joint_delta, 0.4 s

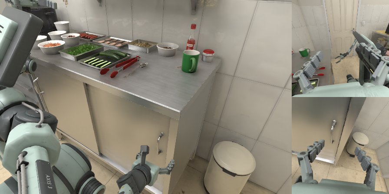R joints 59 117 -112 138 -61 -25 -46, 384 -408 680, 88 8 -46, 9 -100 0, 100. L joints 71 37 -2 111 -48 80 5, 351 112 1209, -13 -99 -7, -98 12 17, 116. Torso joints 206. Camera -22 -610 1273, 70 46 -55, 55 -83 1

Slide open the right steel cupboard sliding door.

R480357502473593403408446
